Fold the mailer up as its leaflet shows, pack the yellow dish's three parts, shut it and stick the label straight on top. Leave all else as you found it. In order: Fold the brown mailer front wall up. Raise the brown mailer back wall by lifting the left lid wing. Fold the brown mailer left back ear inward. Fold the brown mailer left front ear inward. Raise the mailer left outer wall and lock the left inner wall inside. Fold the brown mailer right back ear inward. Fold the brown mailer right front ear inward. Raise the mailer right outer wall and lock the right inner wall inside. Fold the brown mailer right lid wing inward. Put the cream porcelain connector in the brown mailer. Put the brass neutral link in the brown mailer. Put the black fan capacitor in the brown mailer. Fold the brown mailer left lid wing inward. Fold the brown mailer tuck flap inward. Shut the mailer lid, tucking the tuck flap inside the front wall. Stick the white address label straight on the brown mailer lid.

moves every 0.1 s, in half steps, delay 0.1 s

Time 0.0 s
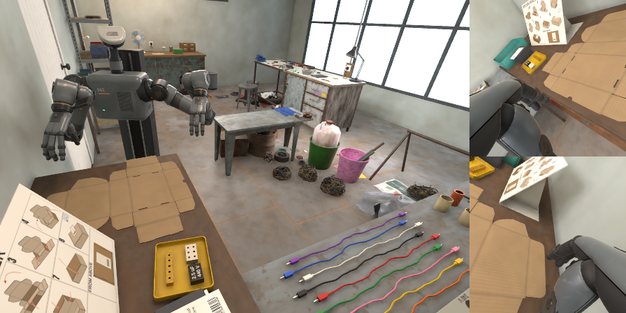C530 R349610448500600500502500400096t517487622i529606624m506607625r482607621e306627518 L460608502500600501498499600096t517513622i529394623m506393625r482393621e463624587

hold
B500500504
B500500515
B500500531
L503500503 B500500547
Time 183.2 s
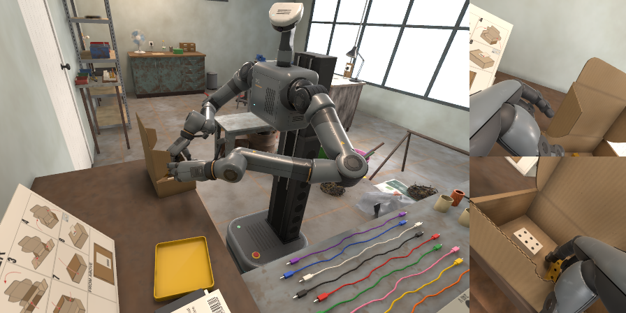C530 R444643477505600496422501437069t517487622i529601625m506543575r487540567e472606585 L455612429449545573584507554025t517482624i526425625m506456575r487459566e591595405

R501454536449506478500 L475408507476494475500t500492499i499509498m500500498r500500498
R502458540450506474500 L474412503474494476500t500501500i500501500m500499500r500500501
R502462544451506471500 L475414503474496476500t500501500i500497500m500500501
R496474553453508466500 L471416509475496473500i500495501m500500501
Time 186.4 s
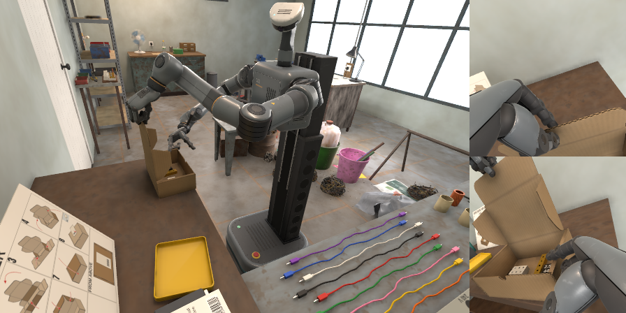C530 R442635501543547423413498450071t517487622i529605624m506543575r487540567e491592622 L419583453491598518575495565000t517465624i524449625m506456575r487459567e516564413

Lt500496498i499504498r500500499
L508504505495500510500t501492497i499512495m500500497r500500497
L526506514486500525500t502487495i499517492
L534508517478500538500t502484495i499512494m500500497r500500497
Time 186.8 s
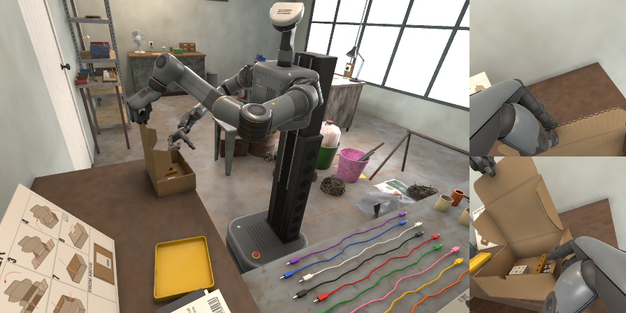C530 R441635501543547423413498450071t517487622i529606624m506543575r487540567e491592622 L419583454488598517576498566000t516465623i524451624m506456574r487459566e517564413

L530512517474500546500t502483494i499510495m500500497r500500497
R498510501 L525520514471498549500t502484495m500500497r500500497e533528479
L524528512472498551500t503484494m500500497r500500497e529530485
Ri500502498 L526536514472500551500t502488496i499515493m500500497r500500497e526536490
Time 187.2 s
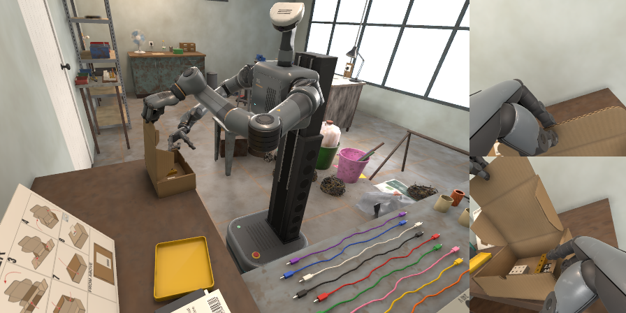C530 R442635501543547423413498450072t517487622i529606623m506543575r487540567e491592622 L426584458452588496568540562000t517461623i524449625m506456570r487459561e525571407

L526546514471500549500e522542496
Ri500502499 L521554511471500549500t501492497m500500497r500499497e516542503
L515564507471500549500t501491497m500500497e510542509
L504568500471500547500e503540514
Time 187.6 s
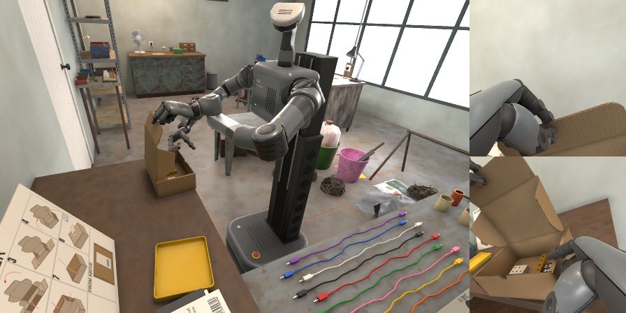C530 R442635501543547423413498450072t517487622i529606623m506543575r487540567e491592622 L431587461426564482548571551000t518459621i524446626m506456567r487459559e528577407

L497568497471500547500m500499498r500499499e493538522
L489564493474500544500e487536528
Ri500503498 L486560490477500541500t502489496e484534532
L488544492484500527500e488524524
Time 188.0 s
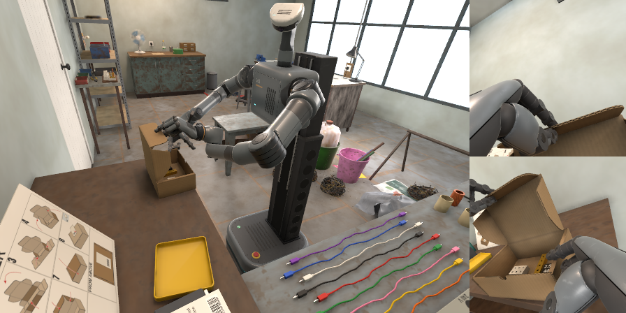C530 R441635501543547423413498450071t517487622i529606624m506543575r487540567e491592622 L432598461408529472519592533000t517461622i524447626m506455564r486458557e527585411

L492524495493500509500
Ri500504498
hold
Rt500501500i500501499 L497508497i499515494
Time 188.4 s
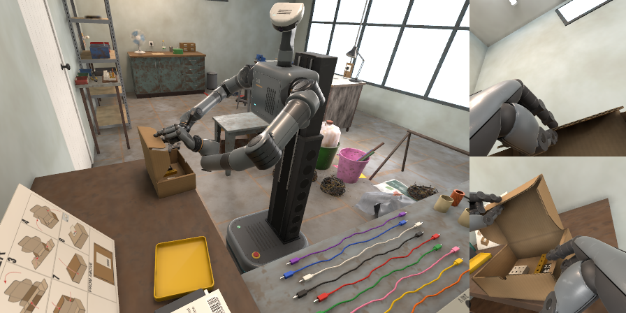C530 R442635501543547423413498450071t517487622i529606623m506543575r487540567e491592622 L431602460406514470506596526000t516461623i524447626m506455564r486457557e525588414

Rt500506502i499493501 L499504498502498493500t501495498i499507497
Rt500512502i499487501 L504498500504498488500t500501500i500499500
Rt500514502i499488501 L508494504508500486500t500501500
Rt500511500i499489500 L510492505508500486500t500502500i500499500
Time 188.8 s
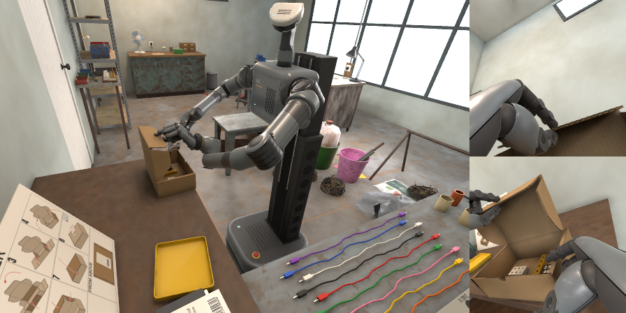C530 R441635501543547423413498450059t517496624i528599625m506543575r487540567e491592622 L432601461406519470511595529000t516462623i524444626m506455564r486457557e526587413

Rt500509499i499488500 L521490509504500488500t500502500i500499499
Rt500509499i499486500 L532490516503500490500t500504500i500498499
Rt500506500i499486501 L537492520504500492500t500510501i501489499m500501505r500501504e507500495
Rt500506500i499492501 L540494521504500494500t500516501i501484498m500500506r500502506e504502499
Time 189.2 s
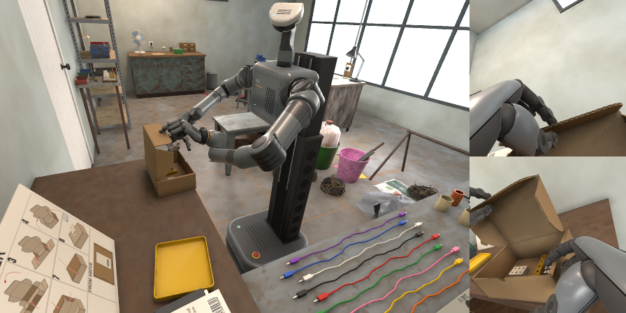C530 R441635501543547423413498450042t517508623i528591624m506543575r487540567e490592622 L437599464408528472518593532001t516465623i525440626m506455564r486457557e528587411

R503498501t500505500 L546508536500504489500t500519501i502479497m500500506r500502507e504508500
R504478499t500503500 L554528554495508481500t501516500i502480496m500500506r500501505e504514505
R491464516 L558542564491512476500t500509500i501486498r500500504e502518510
R476460543i500496500 L558546564490514474500t500503500i500499502m500501504e500520513
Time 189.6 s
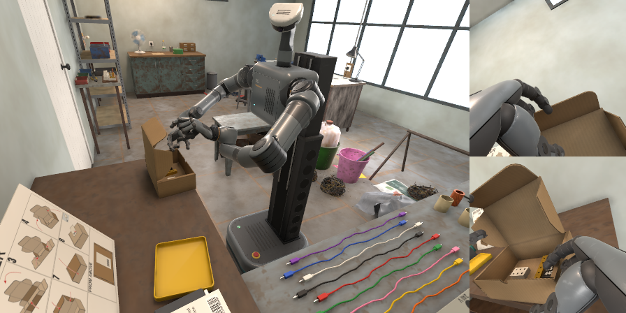C530 R441632501544547424413500450034t517513623i527584625m506543575r487540567e490590622 L448603473411538475530590531033t517485624i527416622m506456572r487460565e529588411

R459462550504496499500i500496500 L551556556493514475500i499506503e503522514
R444460538506488500500i500496500 L543568548493512475500i499508502e505524513
R434458507513478500500t500502500i500496500r500500499 L531582531494512477500e506522511
R430458473518470497500t500499500i500499500 L520592518494510479500e509520507
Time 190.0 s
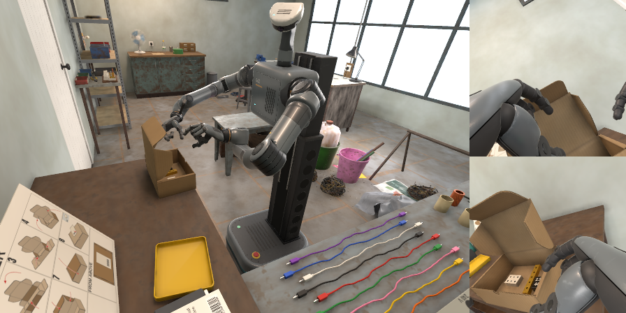C530 R429623510550551430418503443031t517513624i526579625m506543575r487540567e486586622 L459619486418554481551584520032t517487624i527420625m506457575r487459566e530594414

R427458453521466499500t499500500 L511598507495510481500e511518507
R429458446521464499500t500499500 L507596502496508482500e510516505
R430458449522466501500 L497580497496506489500e507514506
R430456449522466501500 L485558493497504493500e501506504
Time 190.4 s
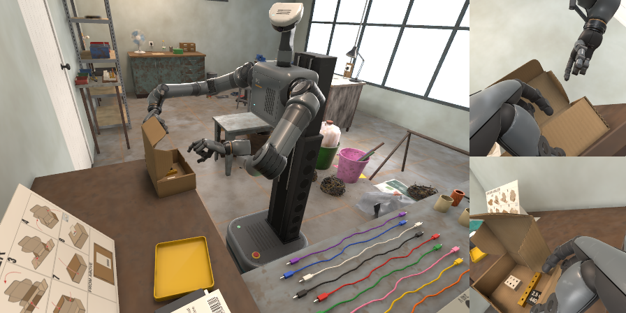C530 R416615501565558451433512427032t517513624i526579625m506543575r487540566e470587607 L461638487424563483561578515032t517487624i527421625m506457575r487459566e532598416

R435460452522468501500 L476540488e498500501
R441464456520470501500 L475526484501502497500
R451470465517476500500t500501500 L480516486
R473482480509488501500 L489508493
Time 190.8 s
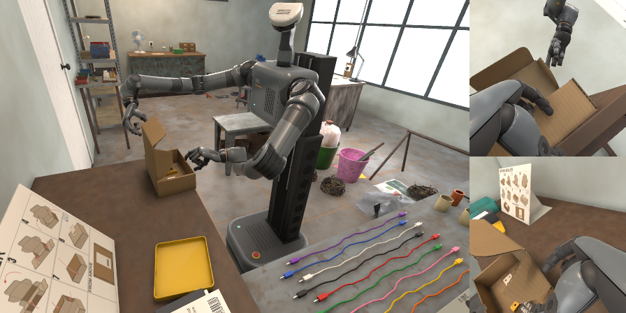C530 R403607491574563476452524415032t517513624i526579625m506543575r487540566e454578578 L456646484425564485563576513031t517487624i526421625m506457575r487459566e532598416

R492494496
hold
hold
hold
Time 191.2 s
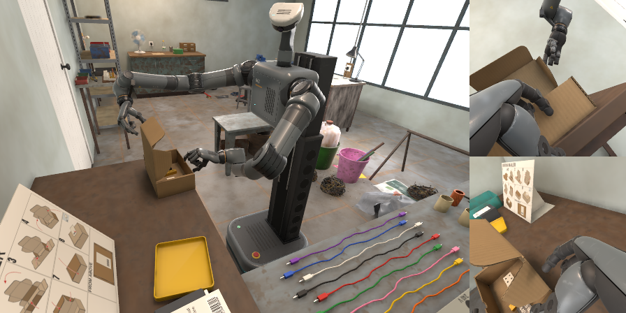C530 R401605490574564480455526415031t517514624i526579625m506543575r487540566e451574568 L455646484425564484563577513031t517487624i526421625m506457575r487459566e532598416

hold
L502498499
L503496501
hold
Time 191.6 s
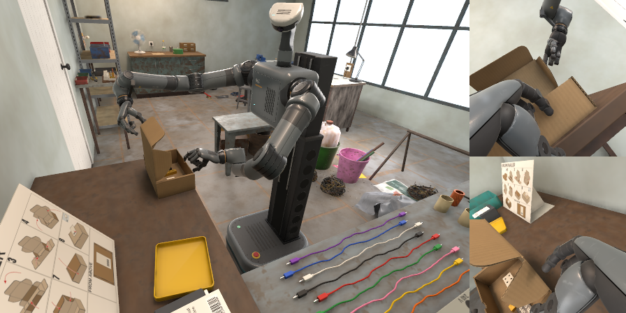C530 R401605490574565480454526415031t517514624i526579625m506543575r487540566e451574569 L455646484425564485563576513031t517487624i526421625m506457575r487459566e531598416

hold
R503500497
R518504479501502502500 L496498495500502500500
R530508459500504504500 L491496493
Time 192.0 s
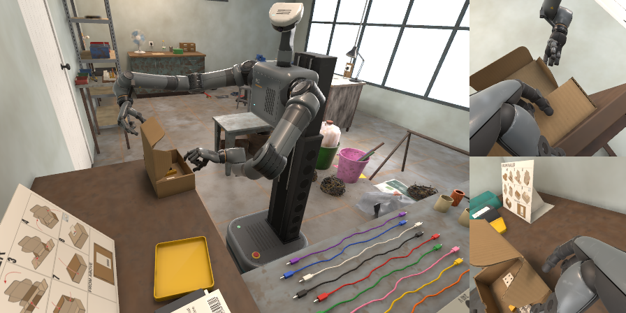C530 R402606489574565480454526415031t517514624i526579625m506543575r487540566e451574569 L455646484425565485563576513031t517487624i526421625m506457575r487459566e532598416

R539510456495504508500 L492496495500502500500
R540510464492502514500
R540514487488502519500 L500500500
R540520509484504525500
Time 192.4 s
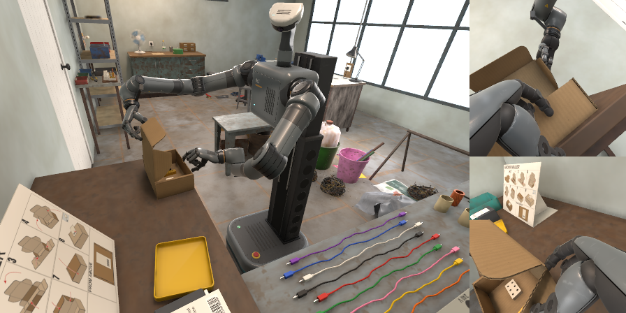C530 R410608481568570476451518415031t517514624i527580625m506543575r487540566e453579574 L454645483425565486563576512031t517487624i526422625m506457575r487459566e532597415

R537528520481504530500 Li500497501
R533532520481504530500i500498499e539526575
R530538517481506530500t500501500i500498500
R525544516481506530500t500505500i499494500m500500499
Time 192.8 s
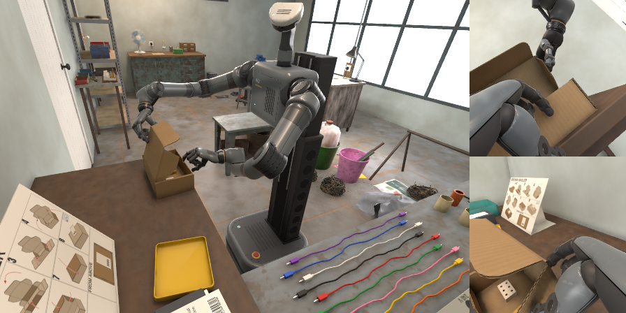C530 R416614484550578463446494416033t517514624i527582625m506543575r487540566e460585590 L454645483425565486563576512031t517487624i526422625m506457575r487459566e532597415

R520544514480504531500t500507500i499492500m500500497r500500497
R517544511476502532500
R514542510476498532500m500500497r500500497 Li500497500
R510538509478494532500m500500497r500500497 Li500497499
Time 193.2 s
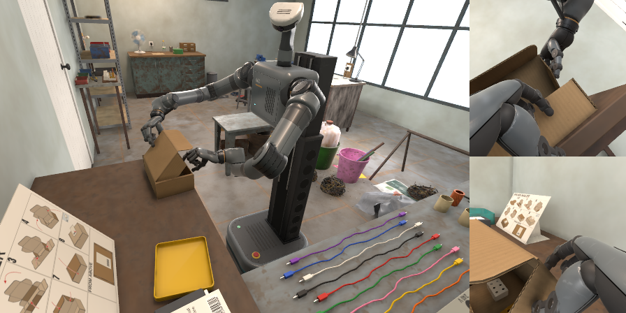C530 R420622486529580447448467421026t517519624i526579625m506543572r487540564e470593601 L454645483425565486563576512031t517487624i526421626m506457575r487459566e532597415

R509534507484496521500t501500500i500496500m500500497r500500497
R509532507493498509500t500498500i500498500m500500497r500501498
R507522506t500497500i500499500
Rt499495500i500500499m500501500r500500501 L503500501
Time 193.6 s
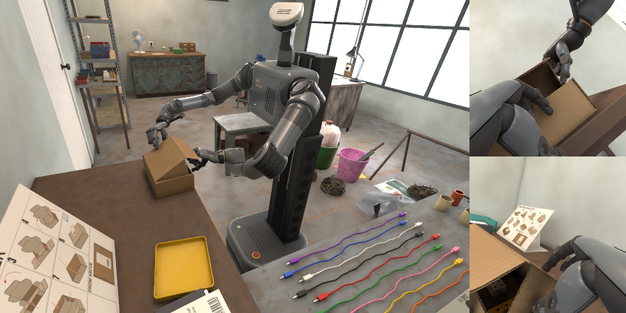C530 R422626487520577439456452424024t518521623i527580625m506544569r487541561e477600604 L454645483425564486563576512032t517487624i527420624m506457575r487459566e532597415

Ri500499500m500500502r500500502 L526498514
Rt499493500i500499500m500500503r500500502 L548492527i500501501e506512504
Rr500500502 L554472529e503506501
Ri500499500m500500502r500500502 L543450524i500502500e502498495
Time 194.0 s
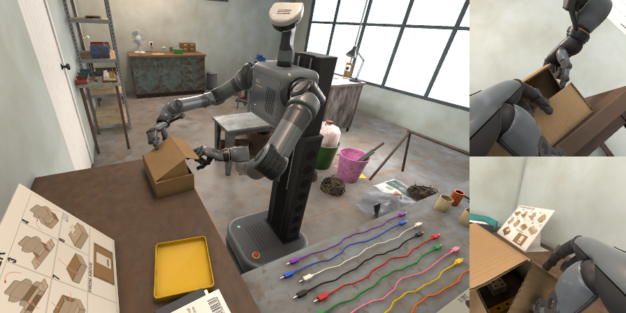C530 R422627488520577440456452424024t518522623i527581625m506544571r487541562e478600604 L461644487425565486563576512032t517487624i527419625m506457575r487459566e533598416

Rm500500502 L526432514e500488489
Rt499492501r500500502 L513420506e494478485
L500414500e492470484
Rm500500501 L490418495e492466484
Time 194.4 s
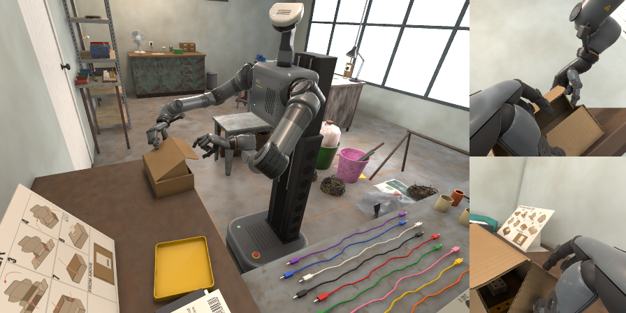C530 R422627487520577440456452424024t518522623i527582625m506544573r487541565e478600604 L466626489425565486564576512031t517487624i526421625m506457575r487459566e532594413

L466436483e493464481
L450462474e496464478
L463482480
hold
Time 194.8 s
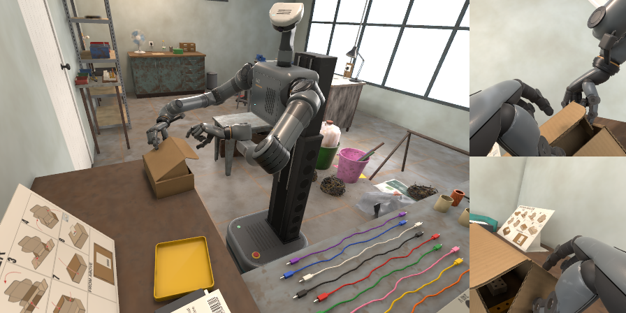C530 R422627487520577440456452424025t518521623i527582625m506544573r487541565e478600604 L459616485425565486564576512031t517487624i526421625m506457575r487459566e531587409

L497500499
hold
L498504501
L495518498
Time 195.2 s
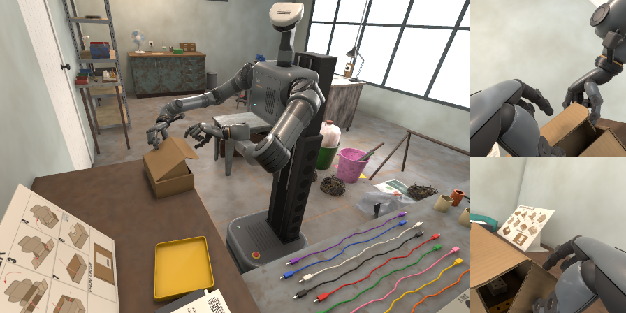C530 R422627487520577440456452424025t518521623i527582625m506544573r487541565e478600604 L458616485425565485563576512031t517487624i526421625m506457575r487459566e531587409

L491534493
L486540490
L481540490500498500500
L476536488e496504506
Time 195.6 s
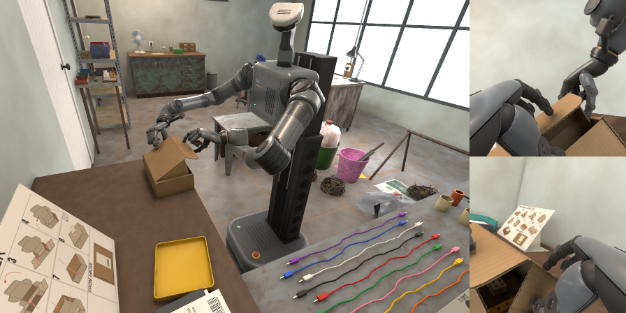C530 R422627487520577440456452424025t518521623i527582625m506544573r487541565e478600604 L456623484425564485563576512031t517487624i526421625m506457575r487459566e532589410

Ri500499500 L473532484500500500500e494496502
L467524480e496494500
L464518479e496494500
L473512484
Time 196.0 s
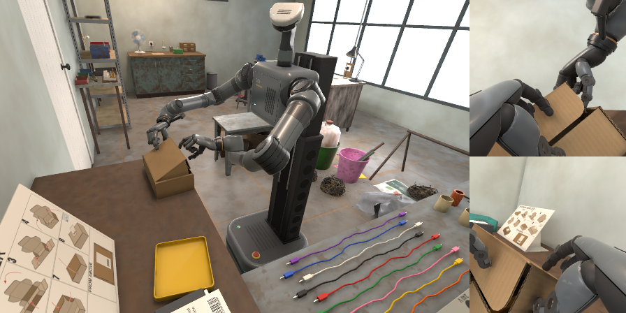C530 R422627488520577440456452424024t518522623i527582625m506544573r487541565e478600604 L451628481424564485563577512031t517487624i526422625m506457575r487459566e531589410

Li500498501
hold
Li500496501
R498510501503498497500 Li500495501
R499510498516498486500 L497508497i500494501
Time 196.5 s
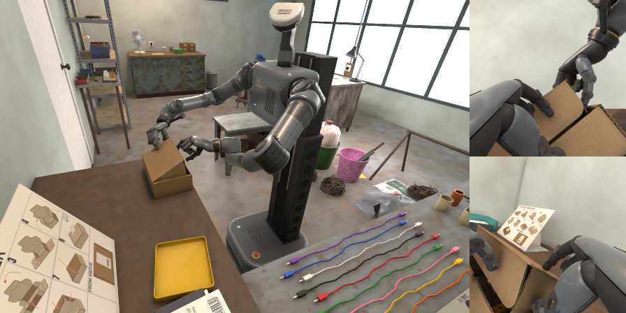C530 R422627488520577440456452424025t518522623i527582625m506544573r487541565e477600604 L449629480424564485563577512030t517487624i526424625m506457575r487459566e531589410

R499508496531498476500 L499514498
R497508497543492478500 L500516500i500493500
R494506500544486486500 L501516502
R494506507540478498500i500496500m500500501r500499501 L501514502i501493500
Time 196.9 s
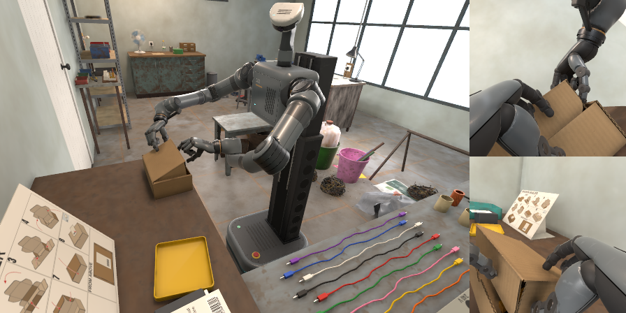C530 R423627488531584455454473416031t517516623i527583625m506544574r487541565e471593601 L450632480425564485563577512030t517487624i526423625m506457575r487459566e531590411

R495508510533474509500i500494500 L504510500i501492500
R500516511521482509500t500499500i499492500m500500501 L515498501
R504524511510492503500i499490500 L527488498i501492500
R506528511i499488500 L533482498e510492488
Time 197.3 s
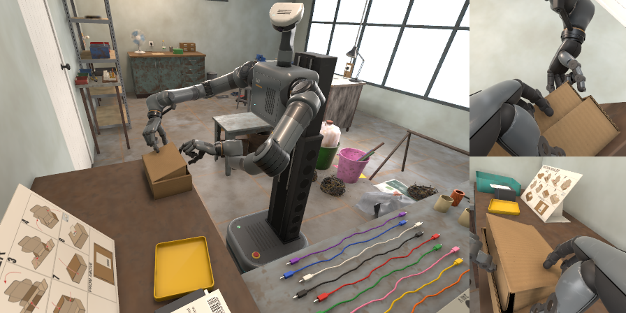C530 R422627489532592478467489406034t517514624i527586625m506544574r487540566e464588596 L452634481425564485563577513031t517487624i526421625m506457575r487459566e532592411

R503524507i499489500 L535482502i500498500
R501518504i499492500 L535482502i499504500
R501516504 L536482499i499505500
R501516504i500497500 L536484499
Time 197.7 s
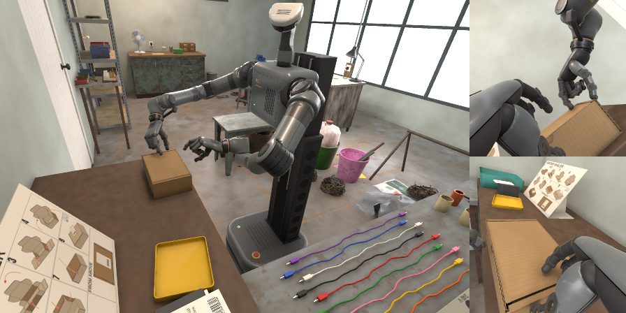C530 R423631490533592480468491406030t517513624i526576625m506544575r487540566e465589596 L459630481425564485563577513034t517487624i527416625m506457575r487459566e535591409

R500518504 L532484499i500502500
Ri500499500 L519490499
R499518503 Li500501500
Ri500500499
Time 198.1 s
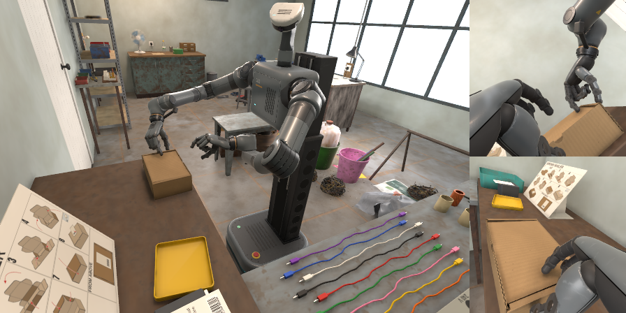C530 R423631490532592479468489406030t517513624i526576625m506544575r487540566e465590597 L466626481425564485563577513032t517487624i527420625m506457575r487459566e538590407

R499518503i500501500
hold
Ri500502501
hold
Ri500502501 L496502500
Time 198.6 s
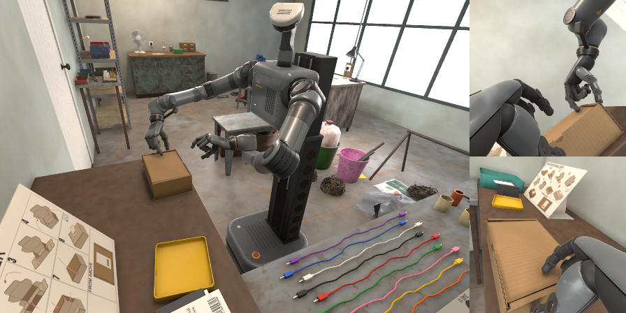C530 R423631491532592479468489406030t517513624i526577625m506544575r487540566e465590597 L466627481425564485563577513031t517487624i526421625m506457575r487459566e538590407

Ri500503501
hold
Ri500504500
hold
Ri500504500 Lt500501500i500499500m500500501
Ri500504501 Lt500506500i501492501m500499511
Ri500505501 Lt500515501i502482501m500490532
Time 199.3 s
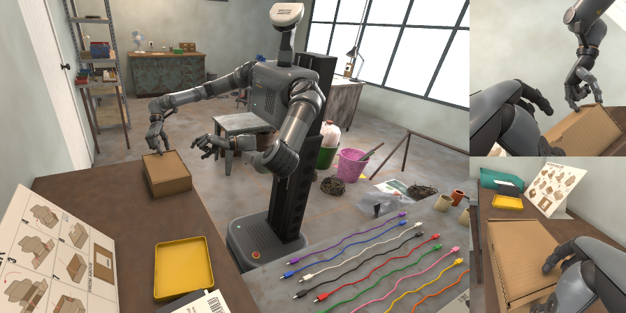C530 R423631491532592479468489406030t517513624i526577624m506544575r487540566e465590597 L466627481425564485563577513032t517487624i527420625m506457576r487459566e538591407

Lt500521499i502480499m500461545
Lt500520497i502483497m500440535
Ri501506501 Li501490497m500448516
Lm500475502
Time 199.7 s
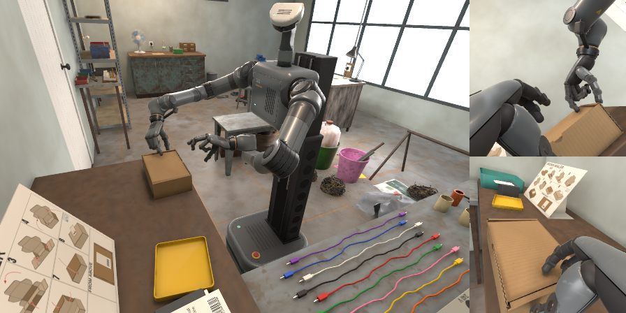C530 R423631491532592479468489406031t517513624i526577625m506544575r487540566e465590597 L466627481425564485563577513089t516509623i529397624m506410625r487459566e538591407

Lm500490500
hold
Ri501507501
hold
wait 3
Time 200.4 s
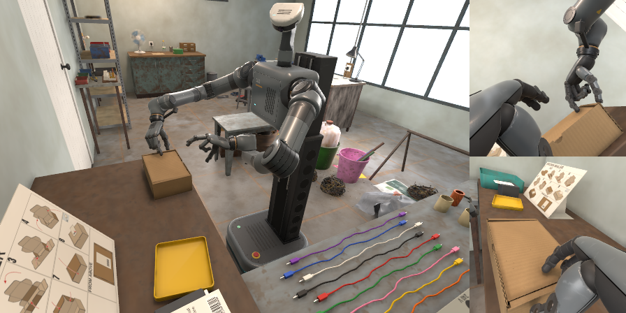C530 R423631491532592479468489406031t517513624i526578625m506544575r487540566e465590597 L466627481425564485563577513096t516513621i529394623m506393625r487459566e538591407

Ri501507500
hold
Ri501508500
hold
hold
hold
hold
hold
hold
hold
hold
hold
hold
hold
hold
Ri501508501
hold
hold
hold
hold
Ri501507500
hold
hold
hold
hold
Ri501506500
hold
hold
hold
hold
hold
hold
Ri501505500
hold
Ri500505501
hold
hold
hold
hold
hold
hold
Ri500505500
hold
hold
hold
hold
hold
Ri500504501
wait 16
Le517516500
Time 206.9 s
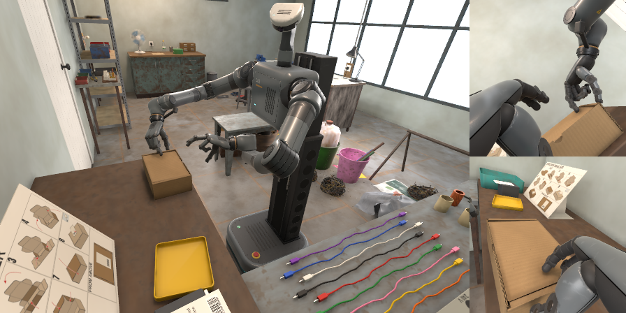C530 R423631491532592479468489406031t517513624i526579625m506544575r487540566e465590597 L466627481425564485563577513096t516513621i529394623m506393625r487459566e538591407

Le546538502
Le564552506
Ri500504500 Le568554511
Le570554517
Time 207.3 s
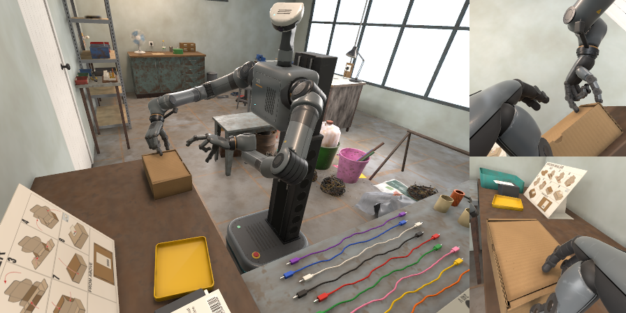C530 R423631491532592479468489406031t517513624i526579625m506544575r487540566e465590597 L466627481425565485563576513096t516513621i529394623m506393625r487459566e546597408

Le570552523
Le570550527
L499502496e570548534
Le570544540
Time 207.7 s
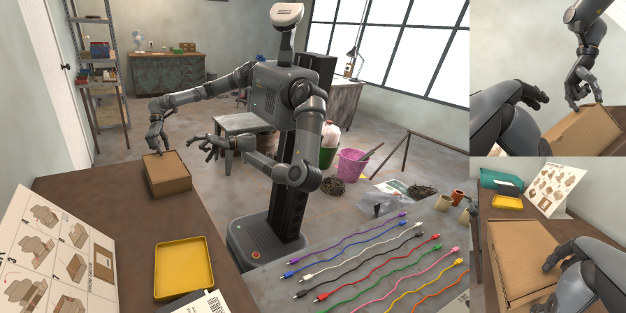C530 R423631491532592479468489406031t517513624i526579625m506544575r487540566e465590597 L466627481425565485563576513096t516513621i529394623m506393625r487459566e561609413

Le569542547
Le567540554
Le567536558
Le565532565
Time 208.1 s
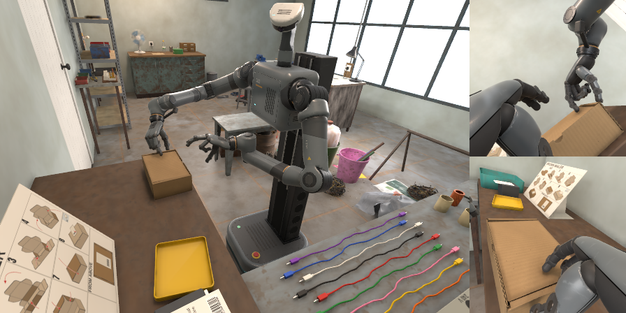C530 R423631491532592479468489406032t517513624i526579625m506544575r487540566e465590597 L466627481425565485563576513096t516513621i529394623m506393625r487459566e576618423

L499502496e563528572
Le561524578
Le556520582
Le552514587
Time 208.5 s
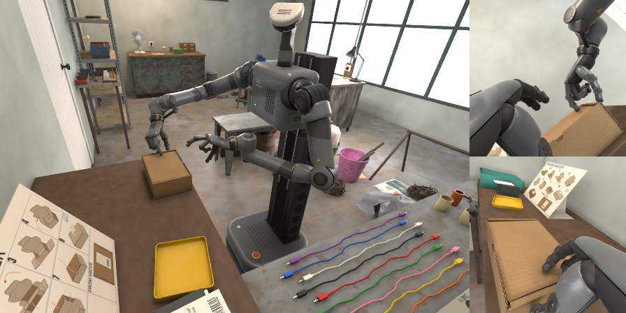C530 R423631491532592479468489406032t517513624i526579625m506544575r487540566e465590597 L466627481425565485563576513096t516513621i529394623m506393625r487459566e592625443

L499502496t501495501i500503501m500501499e547508591
R500512500 L510500469500496500500t500486502i499512502m500507500e552494570
R500506500 L523494430501494497500t500482502i498517502m500512500e553482521
R499500498 L531488405500492496500t500484501i499514501m500512500e548474480
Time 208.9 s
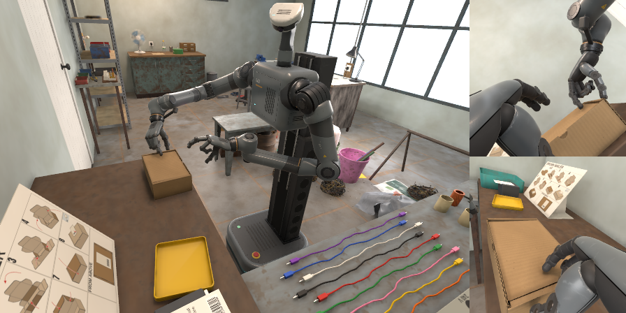C530 R423631491533592479468490406032t517513624i527580625m506544575r487540566e465590597 L468626477426565484563576514088t517504623i528402625m506397625r487459566e600626457

R499494496 L533488400502492495500t500487500i499511500m500511500
R497488497i500501500 L534486402502492495500t500487500i499510500m500512500
R496484501i500497500 L533486405500490496500t500485500i499510500m500512500
R497484503 L533488406500490496500t500488500i499511500m500512500e539464466
